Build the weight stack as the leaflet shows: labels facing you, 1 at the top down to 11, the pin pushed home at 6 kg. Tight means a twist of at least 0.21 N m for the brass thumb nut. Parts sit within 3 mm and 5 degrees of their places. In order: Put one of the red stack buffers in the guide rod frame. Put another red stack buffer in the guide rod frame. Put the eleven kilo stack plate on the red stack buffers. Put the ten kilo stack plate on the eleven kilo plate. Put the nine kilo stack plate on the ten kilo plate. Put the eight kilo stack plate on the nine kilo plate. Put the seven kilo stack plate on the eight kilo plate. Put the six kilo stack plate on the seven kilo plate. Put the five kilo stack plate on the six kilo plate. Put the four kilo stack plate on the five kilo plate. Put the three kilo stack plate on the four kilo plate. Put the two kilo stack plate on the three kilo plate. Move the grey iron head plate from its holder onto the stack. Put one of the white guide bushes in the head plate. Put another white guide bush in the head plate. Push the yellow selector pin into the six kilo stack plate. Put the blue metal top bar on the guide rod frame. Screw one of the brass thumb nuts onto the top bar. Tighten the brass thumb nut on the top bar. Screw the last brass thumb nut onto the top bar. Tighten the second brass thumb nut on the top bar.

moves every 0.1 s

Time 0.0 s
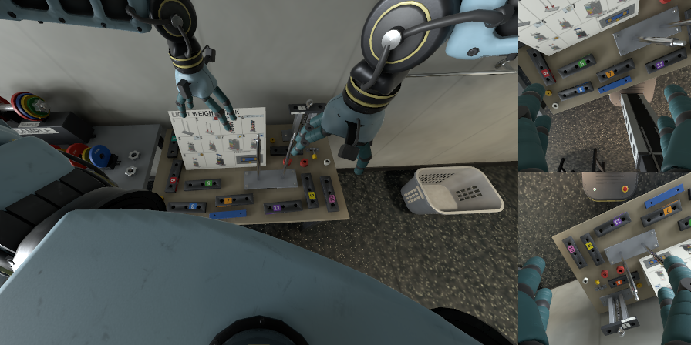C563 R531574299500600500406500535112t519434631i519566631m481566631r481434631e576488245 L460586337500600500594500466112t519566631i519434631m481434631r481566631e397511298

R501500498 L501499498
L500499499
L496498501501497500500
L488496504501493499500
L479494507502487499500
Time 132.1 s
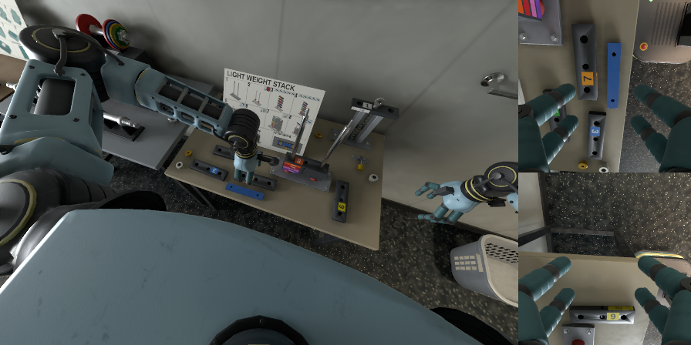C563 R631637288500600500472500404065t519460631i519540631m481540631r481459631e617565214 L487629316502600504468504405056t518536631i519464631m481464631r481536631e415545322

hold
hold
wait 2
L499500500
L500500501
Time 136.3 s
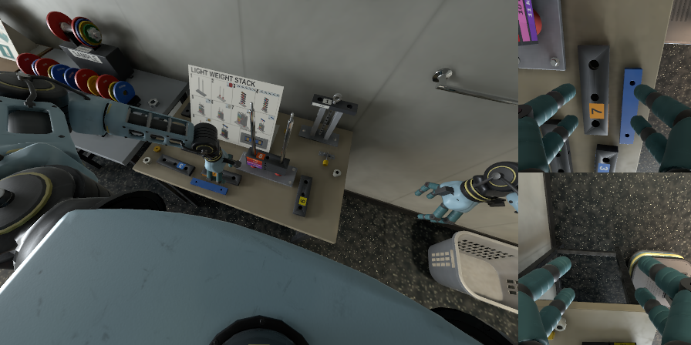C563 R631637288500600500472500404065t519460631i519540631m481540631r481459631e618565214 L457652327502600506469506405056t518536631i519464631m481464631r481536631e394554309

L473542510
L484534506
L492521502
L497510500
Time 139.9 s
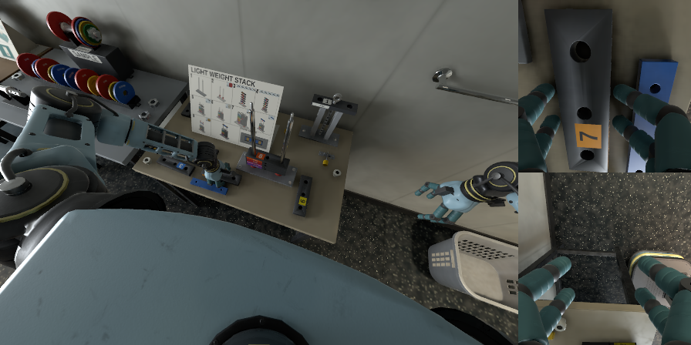C563 R631637288500600500472500404065t519460631i519540631m481540631r481459631e617565214 L451673329502600507469507405054t518515631i519444631m481445632r481515631e400563311

Lt500495500i500504500r500494500
Lt500495500i500504500m500504500r500494500
Lt500497500i500504500m500504500r500499500
Lt500501500i500504500m500500499
Lt500493497i500510501m500510501r500489495
Lt500481490i500531499m500531499r500471483
Lt500471482i500550491m500550491r500459469
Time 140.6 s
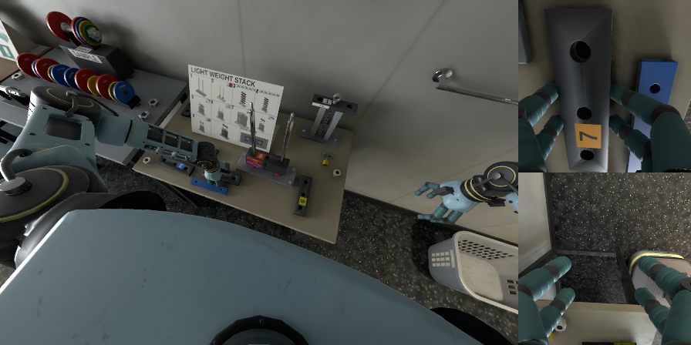C563 R631637288500600500472500404065t519460631i519540631m481540631r481459631e617565214 L451673329502600507469507405045t518510631i519449631m481449631r481510631e400563311

Lt500470480i500555488m500555488r500457465
hold
Lt500472482r500459466
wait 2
L500489499
L500478499e488494492
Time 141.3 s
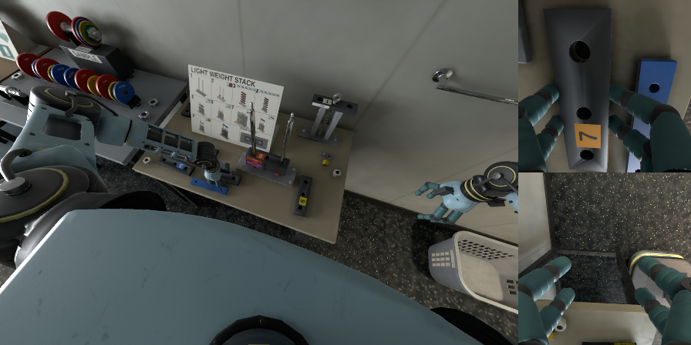C563 R631637288500600500472500404065t519460631i519540631m481540631r481459631e617565214 L451673329502600506469507405043t518509630i519450631m481450631r481509631e399563311

L502463499e481487488
L504452498e480483487
L511442495e483481489
L518431493501501500500e486478491
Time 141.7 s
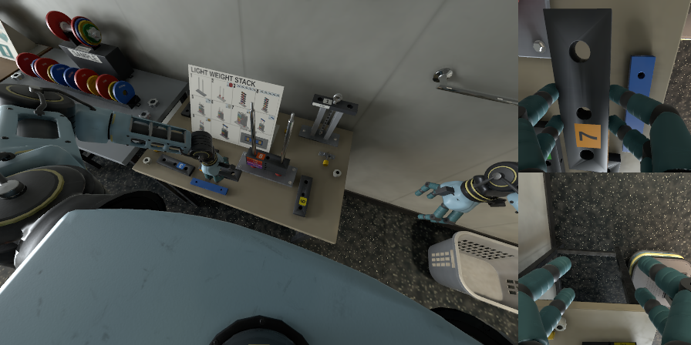C563 R631637287500600500472500404065t519460631i519540631m481540631r481459631e618565214 L453658328502600506469507405043t518509630i519450632m481450631r481509631e394558307

L525428491
L529429491
L533433490
L535435491
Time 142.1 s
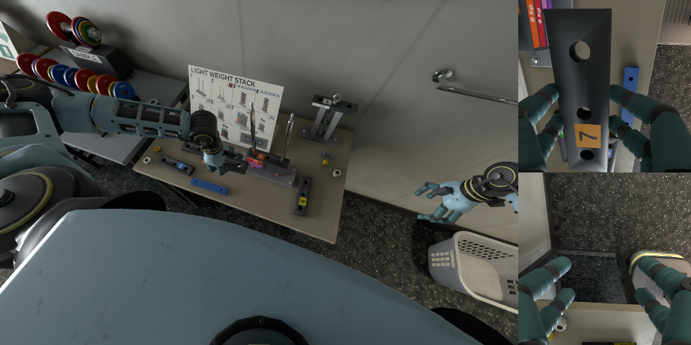C563 R631637288500600500472500404065t519460631i519540631m481540631r481459631e618565214 L463636325502600507469507405043t518509630i519450632m481450631r481509631e392553306

L537436492
L538436493
Re500501501 L538436494500501500500e527479522
L539436496e530476523
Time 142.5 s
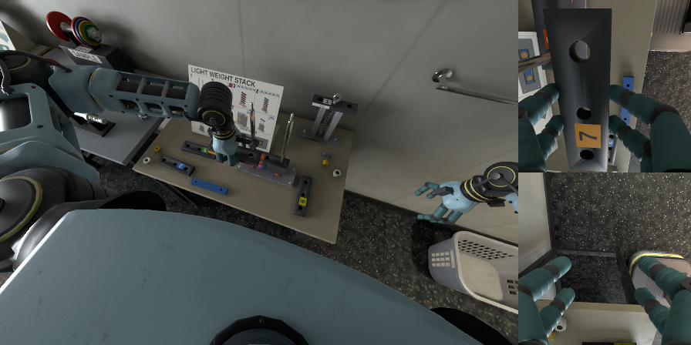C563 R631637287500600500472500404065t519460631i519540631m481540631r481459631e617565214 L475615323502600506468506405043t518509630i519450632m481450631r481509631e398548312

L539436498e534474522
L540436500501501499500e536474520
L540437504e538475518
L539437507e538473515
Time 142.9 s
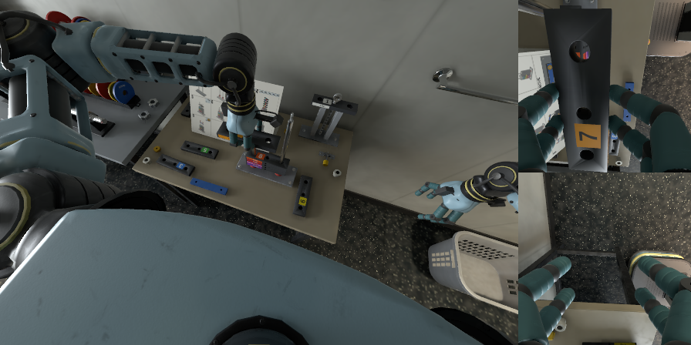C563 R631637287500600500472500404065t519460631i519540631m481540631r481459631e617565214 L488595324502600506467506406043t518509630i519450632m481450631r481509631e409539319

L538438513501501500500e539469512
L536441518e538468508
L532450523e535475506
L526463525501501499500e529484504
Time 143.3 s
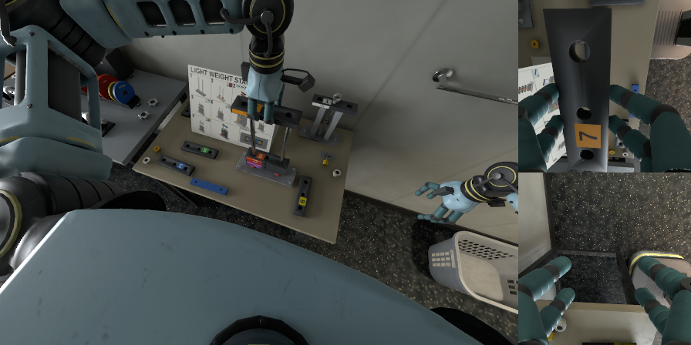C563 R631637287500600500472500404065t519460631i519540631m481540631r481459631e617565214 L499578331501600506467506406043t518509630i519450632m481450631r481509631e421530322

L516482523e519493503
L508499517502501499500e511501503
L502511510e505506503
L499515504t500473483i500553488r500459467e501507502
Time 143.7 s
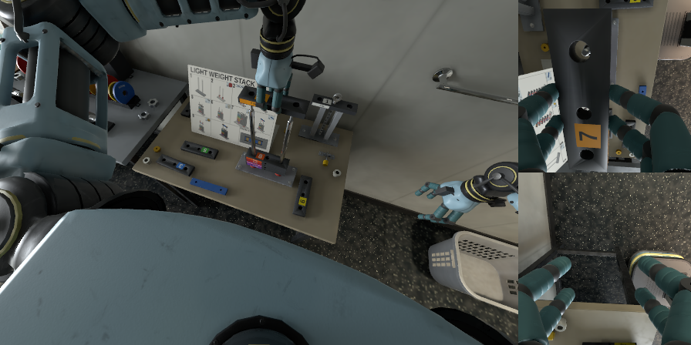C563 R631637287500600500472500404065t519460631i519540631m481540631r481459631e617565213 L503578336502600506466506406043t518509630i519450632m481450631r481509631e426529323

L499510500e500504501
L498504499e499501500
hold
hold
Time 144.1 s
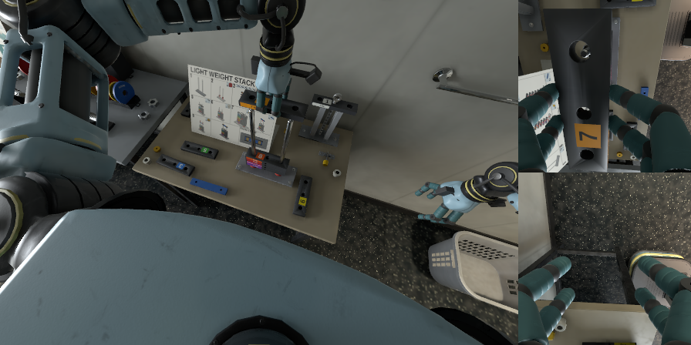C563 R631637287500600500472500404065t519460631i519540631m481540631r481459631e617565213 L503581337502600507466507406043t518509630i519450631m481450631r481509631e426530323

L499497498
hold
L498498499
L496501501501500500500
L495506502
L496511501
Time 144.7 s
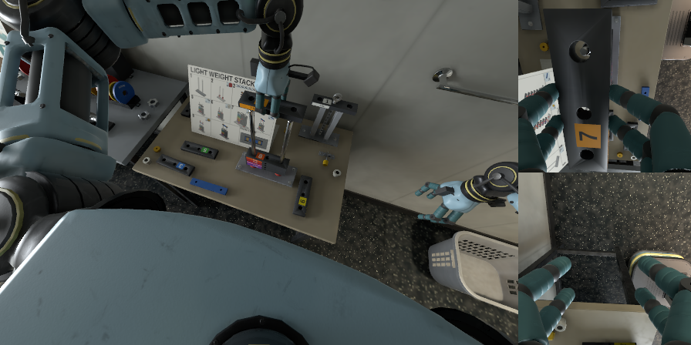C563 R631637287500600500472500404065t519460631i519540631m481540631r481459631e617565214 L502583337502600507466507406043t518509630i519450631m481450631r481509631e425531323

L497514500
L498513498501500500500
L499511498
L499509498
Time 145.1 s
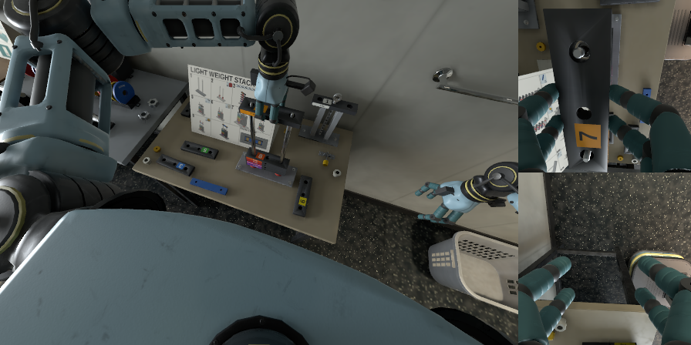C563 R631637287500600500472500404065t519460631i519540631m481540631r481459631e617565213 L502588337502600507466507406043t518509630i519450631m481450631r481509631e425533324

L499505499
hold
hold
L499497498501500500500
hold
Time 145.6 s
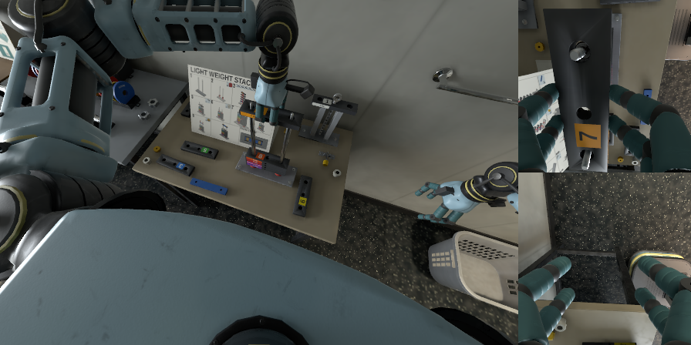C563 R631637287500600500472500404065t519460631i519540631m481540631r481459631e617565213 L502590338502600507466507406043t518509630i519450631m481450631r481509631e425534324

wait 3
L498496498
Lt500474484m500553488r500459468
hold
hold
L498508498
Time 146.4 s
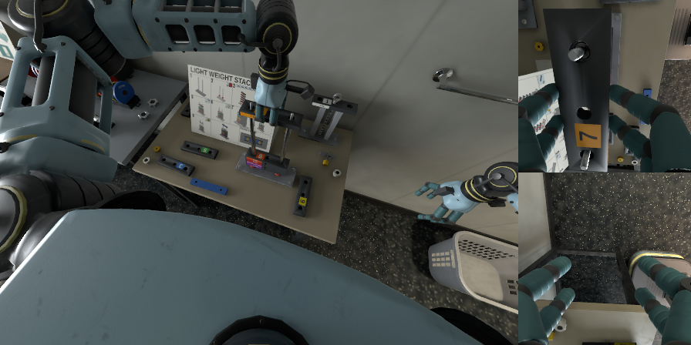C563 R631637287500600500472500404065t519460631i519540631m481540631r481459631e617565213 L502590337501600507466507406043t518509630i519450632m481450631r481509631e425534324

L498521498
L498540498
L498553499
L498562498e507525504
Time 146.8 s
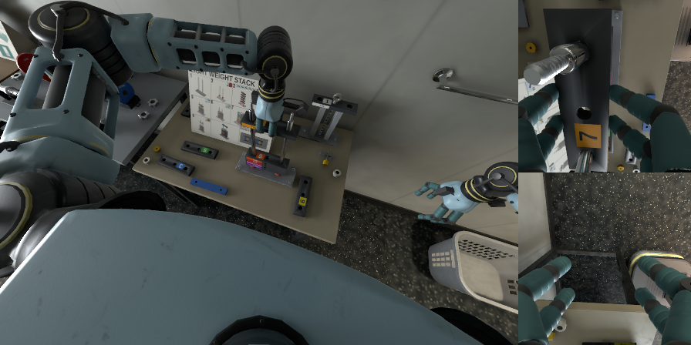C563 R631637287500600500472500404065t519460631i519540631m481540631r481459631e617565213 L502604337501600507466507406043t518509630i519450631m481450631r481509631e425539325

L498566498e506526503
Re500501502 L498566498e509527503
L498567498e512528502
L499565498
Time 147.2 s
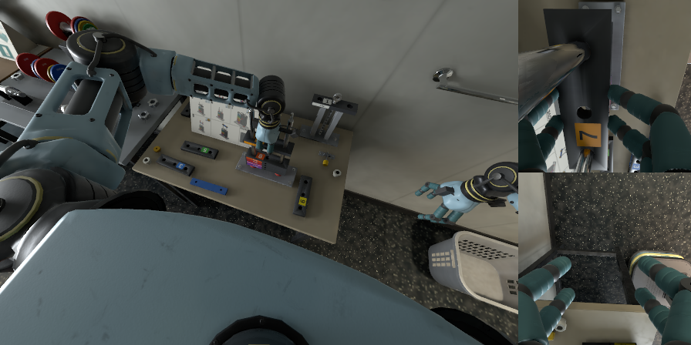C563 R631637287500600500472500404065t519460631i519540631m481540631r481459631e617564213 L502627337501600507466507406043t518509630i519450632m481450631r481509631e428548326

L499562498t500472481i500555487m500554487r500459465
L498551498
L499538499
L499525500
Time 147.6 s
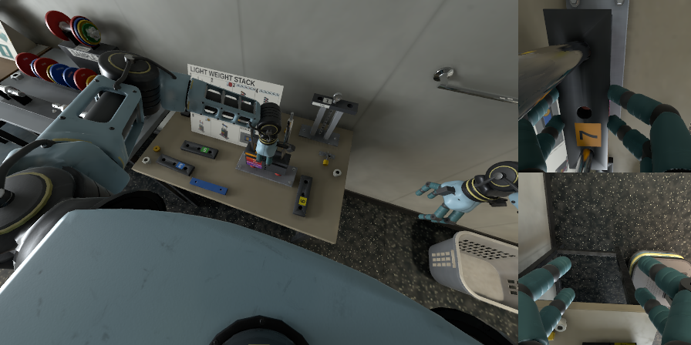C564 R631637287500600500472500404065t519460631i519540631m481540631r481459631e617564213 L502644337501600507466507406043t518509630i519450632m481450631r481509631e432556325

L500516500
L499508500
hold
hold
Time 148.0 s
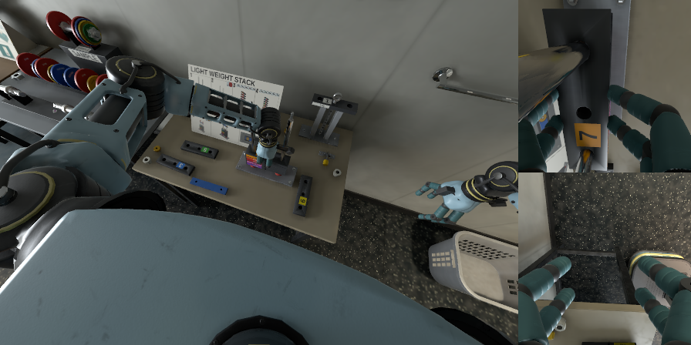C563 R631637288500600500472500404065t519460631i519540631m481540631r481459631e617564214 L502647338501600507466507406042t518508629i519450631m481450631r481509631e433558326

hold
Lt500487493i500530499m500530499r500473483
Lt500512500i500493500m500493500r500508499
Lt500516499
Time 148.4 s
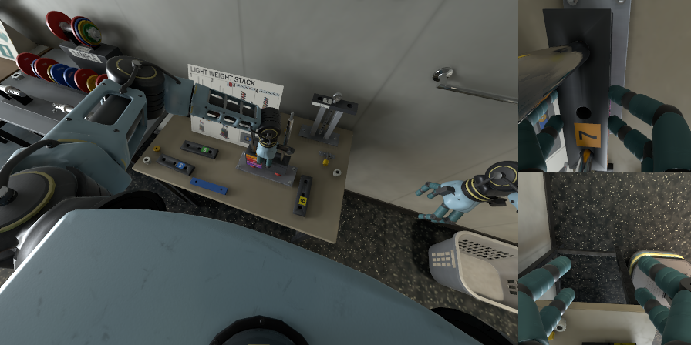C563 R631637288500600500472500404065t519460631i519540631m481540631r481459631e617564214 L502647338501600507466507406048t518512629i519448632m481448632r481511630e433558326

Lt500516499i500493499m500492499r500507498
Lt500507500i500493499m500492499r500509499
L499502499t500496502i500497500m500497500r500504501
Lt500493502i500499500m500501500r500501502
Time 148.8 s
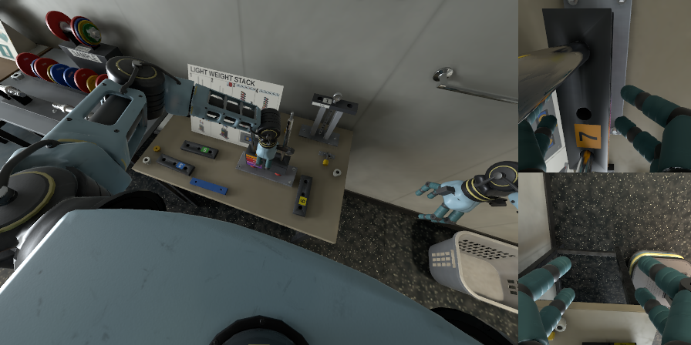C563 R631637288500600500472500404065t519460631i519540631m481540631r481459631e617564214 L502648338501600508466508406064t518521630i519441631m481440631r481519629e433558326

Lt500494502i500502500
Lr500498501
Li500501500
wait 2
L498489498
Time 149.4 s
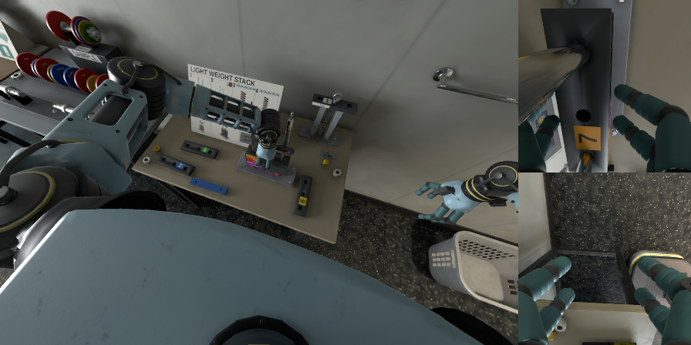C563 R631637288500600500472500404065t519460631i519540631m481540631r481459631e617564214 L502648338501600508466508406058t518517631i519443631m481443631r481517631e433559326

L497480497
L497472494500497500500
L497472489499494500500
L498478477499489500500
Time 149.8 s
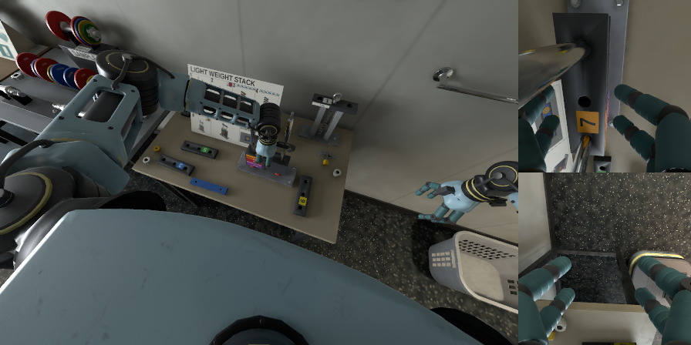C563 R631637288500600500472500404065t519460631i519540631m481540631r481459631e617564214 L502641336501600508468508406058t518517631i519442631m481443631r481517631e431555326

L498485465500484500500
L500495452501480500500
L502502445501477500500
L505509442500476499500
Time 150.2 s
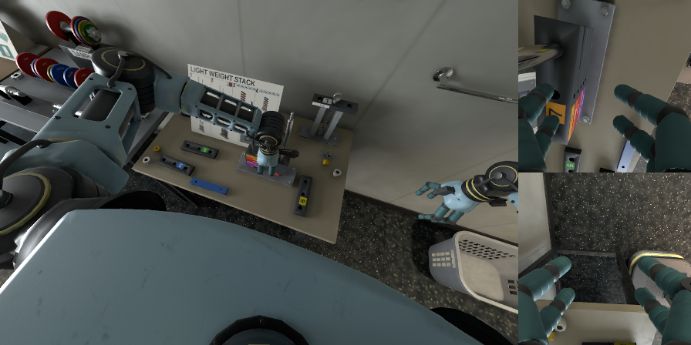C563 R631637288500600500472500404065t519460631i519540631m481540631r481459631e617564214 L502638323500600509488508401058t518517631i519442631m481443631r481517631e431555326

L508513443500476499500
L511516446500476499500
L514518451500476500500
L517519457500476500500
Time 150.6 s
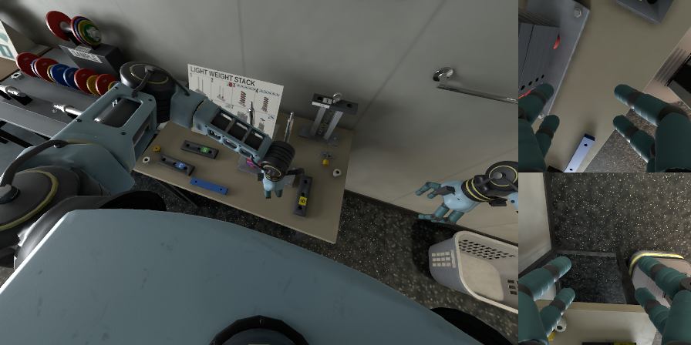C563 R631637288500600500472500404065t519460631i519540631m481540631r481459631e617564214 L506643305498600509515509402058t518517631i519442631m481443631r481517631e439562326

L519519462500476499500
L522519469500476499500
L524519475500476499500
L527519482500476499500
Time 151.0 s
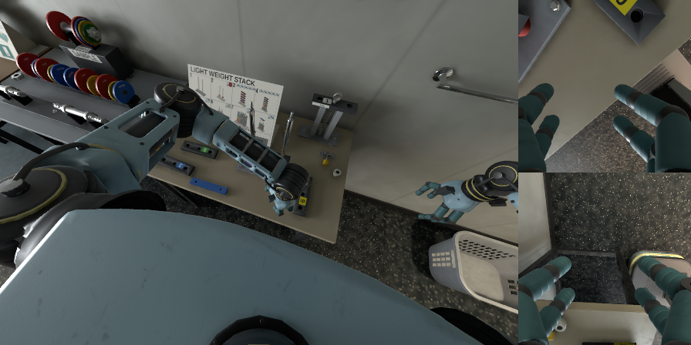C563 R631637288500600500472500404065t519460631i519540631m481540631r481459631e617564214 L513649294496600508542509410058t518517631i519442631m481443631r481517631e450571322

L529518489500476499500
L532517496500476499500
L534516502500476499500
L535516509500476499500
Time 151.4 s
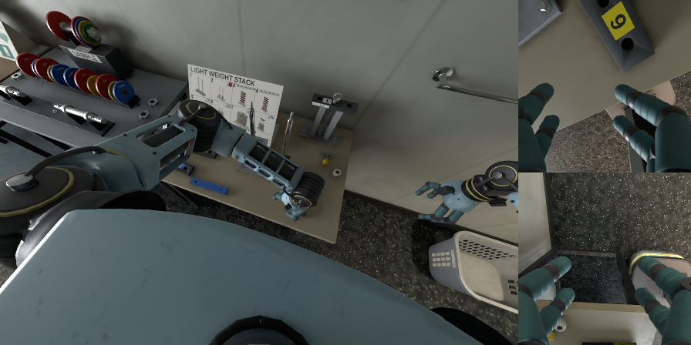C563 R631637288500600500472500404065t519460631i519540631m481540631r481459631e617564214 L523655292494600506565509424058t518517631i519442631m481443631r481517631e459577317

L537514516500476499500
L538513523500476499500
L538511528500476499500
L537509533500476498500
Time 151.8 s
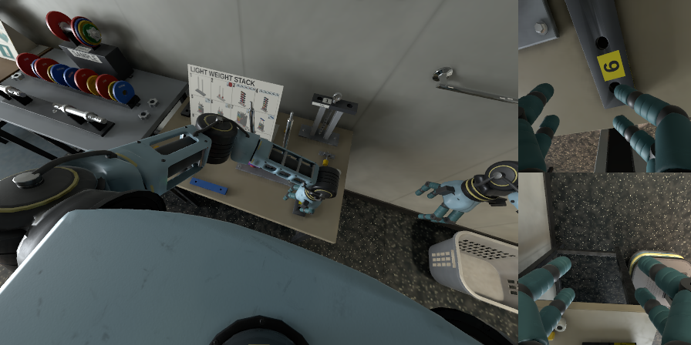C563 R631637288500600500472500404065t519460631i519540631m481540631r481459631e617564214 L536660298492600504583509445058t518517631i519442631m481443631r481517631e469580311

L535507534501477498500
L526504528501481498500
L516502520501485499500
L508500510
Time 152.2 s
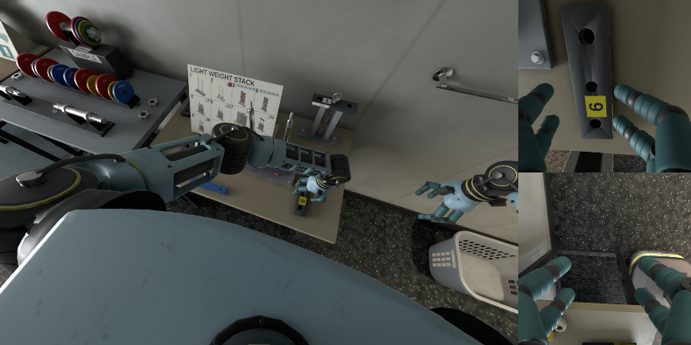C563 R631637288500600500472500404065t519460631i519540631m481540631r481459631e617564214 L545662308492600502594508466058t518517631i519442631m481443631r481517631e478581305

L502499505501496499500
hold
hold
hold
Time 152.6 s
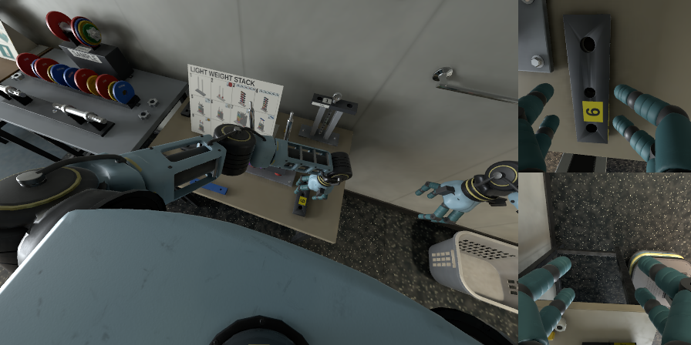C563 R631637288500600500472500404065t519460631i519540631m481540631r481459631e617564214 L546662309493600502595508470058t518517631i519442631m481443631r481517631e479580304

hold
hold
hold
L499500500
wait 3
L498507500
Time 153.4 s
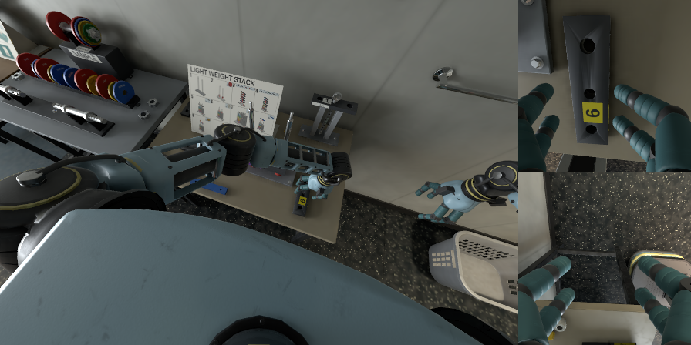C563 R631637288500600500472500404065t519460631i519540631m481540631r481459631e617564214 L547662309493600502595508470058t518517631i519442631m481443631r481517631e479580304

L497514501500500499500
L497520501
L498520501
L498519500
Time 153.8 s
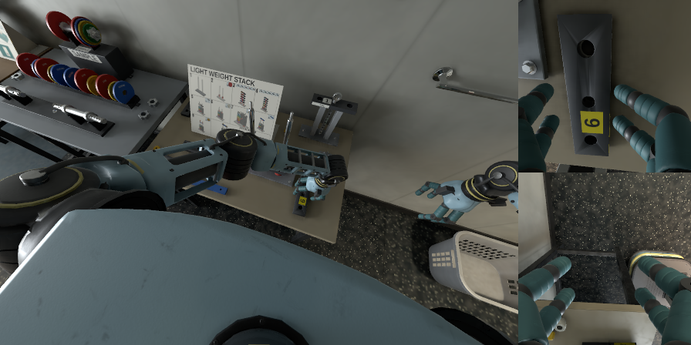C563 R631637288500600500472500404065t519460631i519540631m481540631r481459631e617564214 L546668310493600502595507470058t518517631i519442631m481443631r481517631e480582302

L499516499
L498510499
L499505499
L498501500
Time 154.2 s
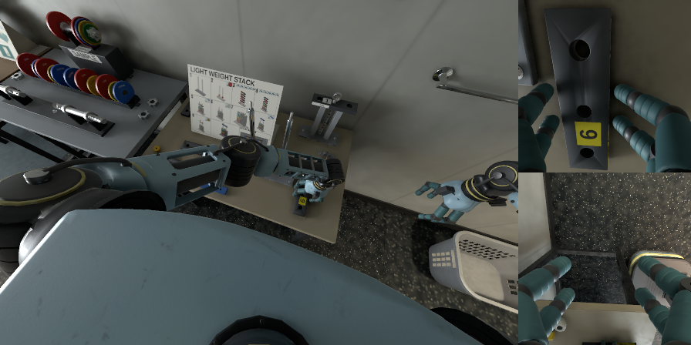C563 R631637288500600500472500404065t519460631i519540631m481540631r481459631e617564214 L546672310493600502595507470058t518517631i519442631m481443631r481517631e481584299

hold
hold
Lt500495500i500505500m500505500r500495500
hold
Lt500495500
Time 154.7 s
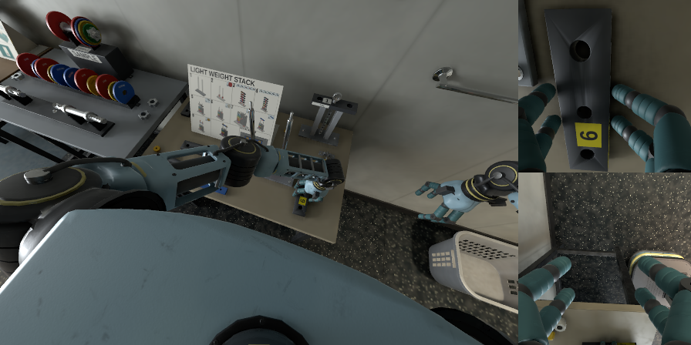C563 R631637288500600500472500404065t519460631i519540631m481540631r481459631e617564214 L546673310493600502595507470052t518514631i519445631m481446631r481514631e481584299

Lt500495500i500505500m500505500r500495500
Lt500495500i500505500m500505500r500495500
Lt501500500i500501500m500499500r500500501
Lt500489494i500520501m500520501r500483492
Lt500478487i500541496m500541496r500468479
L498494500t500470480i500556487m500557487r500459466
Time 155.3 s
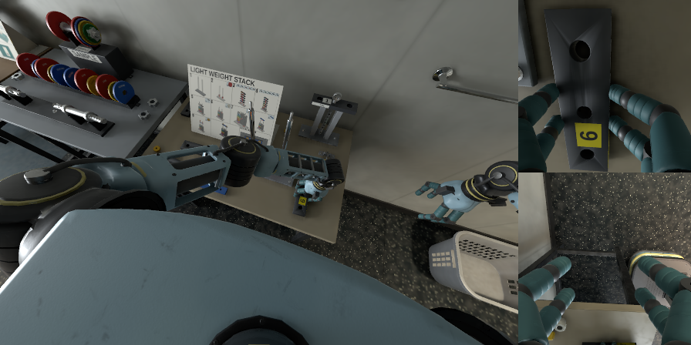C563 R631637288500600500472500404065t519460631i519540631m481540631r481459631e617564214 L546673310493600502595507470044t518510630i519450631m481450631r481510631e481584299

L499485500
L499476499500501500500t500472481
L499469498500505500500m500554486
L496467497500510500500
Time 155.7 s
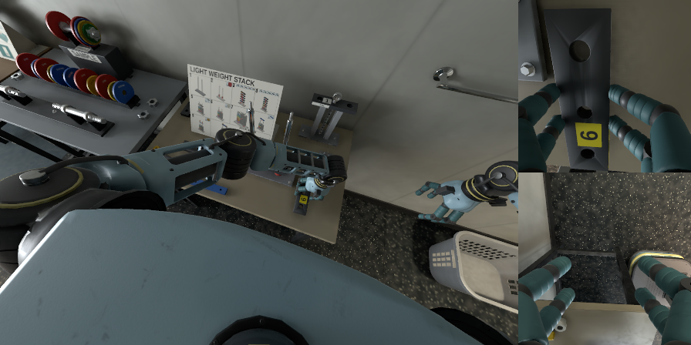C563 R631636288500600500472500404065t519460631i519540631m481540631r481459631e617564214 L546666309494600502594507467043t519509630i519450631m481451632r481510631e479582302

L492462496500517500500
L487459495500521500500
L482456493500523501500
L476454492500524501500
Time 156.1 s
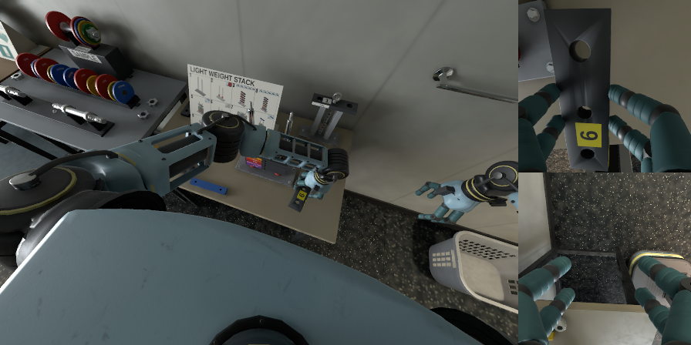C563 R631637288500600500472500404065t519460631i519540631m481540631r481459631e617564214 L542654308495600504584506447043t519509630i519450631m481451632r481510631e472577311

L472450491500524501500
L469446492500525501500
L466443492500525501500
L464440494500524502500
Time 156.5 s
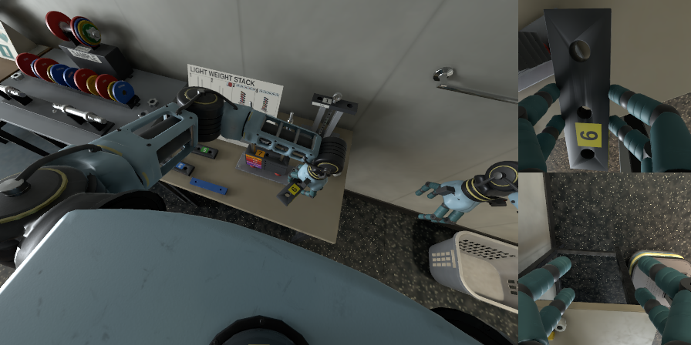C563 R631637287500600500472500404065t519460631i519540631m481540631r481459631e617564214 L532637306497600506566506425043t518509630i519450631m481451632r481510631e462569319

L463438496500524502500
L463436499500523502500
L463436502500524501500t500473483
L463436506500523501500
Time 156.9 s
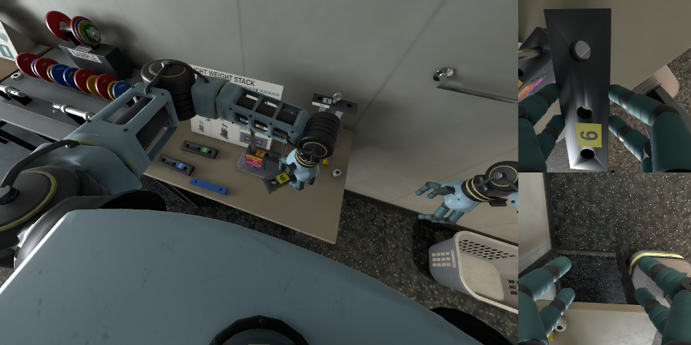C563 R631637287500600500472500404065t519460631i519540631m481540631r481459631e617564214 L521617306498600506544506410043t519509630i519450631m481451632r481510631e451559325

L465436510500523501500
L467437514500523501500
L469437518500524501500
L471438524501524501500
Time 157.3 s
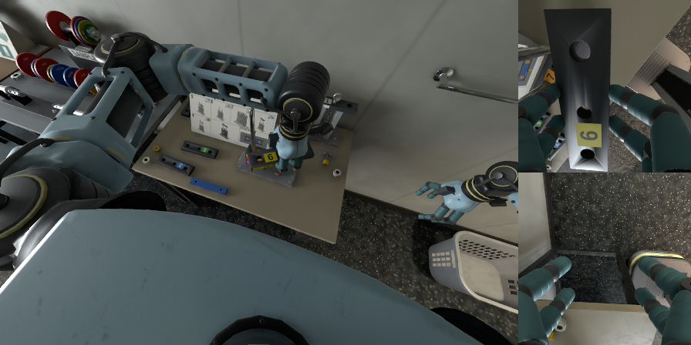C563 R631637287500600500472500404065t519460631i519540631m481540631r481459631e617564214 L510597310500600506519506402043t519509630i519450631m481451632r481510631e438549327

L474439529501524501500
L478442535501524501500
L482447540500524501500
L487456544501524501500e485477496
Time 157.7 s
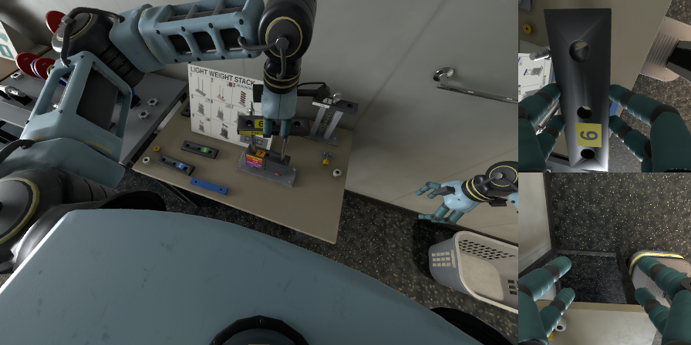C563 R631637287500600500472500404065t519460631i519540631m481540631r481459631e617564214 L504580322501600506491506401043t519509630i519450631m481451632r481510631e429542326

L491466546501523500500e490479496
L495480540501521500500e496487498
L498495530501517500500e500499500
L500507518501512500500e501505501
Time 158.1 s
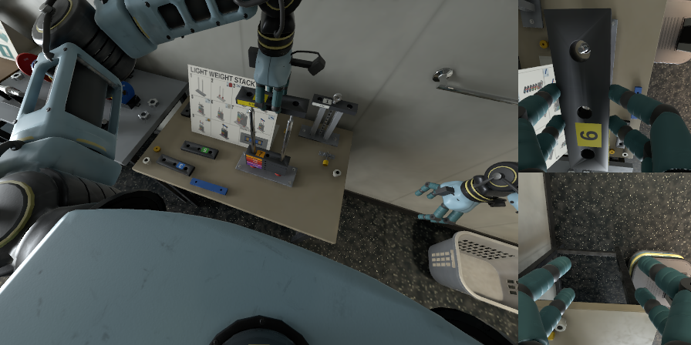C563 R631637287500600500472500404065t519460631i519540631m481540631r481459631e617565213 L502576335502600505469506405043t519509630i519450631m481451632r481510631e427538325

L500514509e501507501
L499512502e498504500
L498507499
hold
